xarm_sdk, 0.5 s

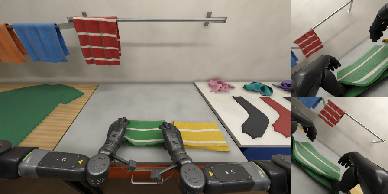R 451 -85 215, 66 12 -74, 74 11 67, 61, tips 16 9 124, 21 85 125, 4 85 125, -13 85 122, -28 86 109. L 480 98 214, 65 -13 -75, -74 12 -66, 60, tips 15 -9 124, 21 -84 126, 4 -84 125, -13 -85 122, -27 -87 109. Base. Head 0 30. Camera 146 0 681, 80 0 -60, 0 -100 0
right.set_servo_cartesian([451.1, -84.8, 214.6, 138.2, -0.9, 99.5])
right.set_gripper_position(540)
right.move_thumb(15.8, 8.7, 124.2)
right.move_index(21.1, 84.7, 125.1)
right.move_middle(3.9, 84.7, 125.1)
right.move_ring(-12.6, 84.5, 121.8)
right.move_little(-27.9, 86.2, 108.8)
left.set_servo_cartesian([480.3, 97.8, 214.0, -138.4, -1.0, -100.1])
left.set_gripper_position(531)
left.move_thumb(15.4, -9.3, 124.3)
left.move_index(20.7, -84.1, 125.5)
left.move_middle(4.0, -84.4, 125.2)
left.move_ring(-12.6, -84.9, 121.6)
left.move_little(-27.3, -87.0, 109.1)
base.move(0.0, 0.0, 0.0)
head.move(0.1, 29.8)

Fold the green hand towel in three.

right.set_servo_cartesian([446.2, -85.6, 221.9, 135.2, -0.4, 99.6])
right.set_gripper_position(558)
right.move_thumb(14.3, 6.8, 124.2)
right.move_index(21.1, 84.4, 125.1)
right.move_middle(3.9, 84.8, 125.0)
right.move_little(-27.8, 86.4, 108.7)
left.set_servo_cartesian([473.6, 98.5, 222.2, -135.0, -0.4, -100.5])
left.set_gripper_position(539)
left.move_thumb(15.1, -8.7, 124.3)
left.move_index(20.8, -84.4, 126.0)
left.move_middle(3.7, -83.9, 124.9)
left.move_ring(-12.6, -85.3, 121.2)
left.move_little(-27.3, -87.1, 109.1)
